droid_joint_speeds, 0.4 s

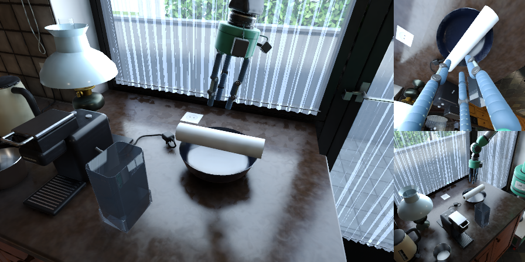R joints 26 0 41 90 11 42 -113, 649 -258 237, 17 6 -98, -97 19 -16, 44. Torso joints 223. Camera 519 314 519, 27 -79 -55, -94 -33 1

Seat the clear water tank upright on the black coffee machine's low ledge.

[-0.29, 0.20, -0.02, -0.25, 0.28, 0.19, -0.96, 0.65, 0.000]
